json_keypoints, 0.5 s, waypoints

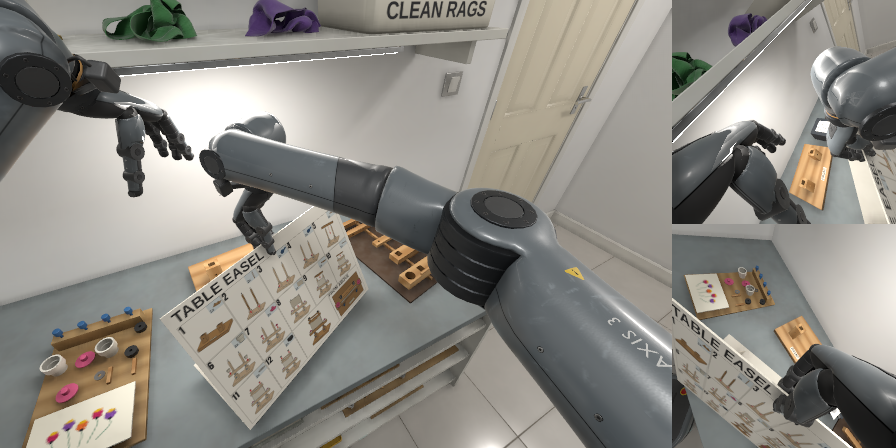R 532 205 307, -23 -40 -89, 40 79 -46, 0, tips 17 39 123, 24 52 125, 6 51 124, -13 50 121. L 502 341 490, 0 0 -100, -100 0 0, 96, tips 17 13 122, 29 -106 123, 6 -107 125, -18 -107 121. Base. Head 8 38. Camera 136 12 701, 78 11 -62, 14 -99 0
{"right": {"points": [559.7, 253.9, 413.1, 528.1, 197.5, 311.5, 536.1, 213.3, 302.2], "thumb": [16.7, 38.6, 123.3], "index": [23.9, 51.7, 125.1], "middle": [5.6, 51.2, 124.0], "ring": [-12.8, 49.8, 120.7]}, "left": {"points": [502.0, 341.2, 609.7, 443.9, 341.3, 489.8, 559.9, 341.2, 489.7], "thumb": [16.8, 12.7, 122.0], "index": [29.1, -106.0, 123.5], "middle": [5.6, -106.9, 124.6], "ring": [-18.0, -107.0, 121.0]}, "base": [0.0, 0.0, 0.000], "head": [0.136, 0.670]}

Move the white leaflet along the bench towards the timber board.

{"right": {"points": [550.9, 202.4, 418.4, 549.5, 134.0, 319.3, 547.6, 151.3, 309.4], "thumb": [25.8, 82.7, 95.2], "index": [21.9, 22.9, 108.9], "middle": [5.6, 38.7, 117.1], "ring": [-12.1, 43.9, 117.8]}, "left": {"points": [501.4, 341.3, 609.9, 443.5, 341.3, 489.8, 559.5, 341.3, 490.0]}, "base": [-0.1, 0.0, 0.000]}
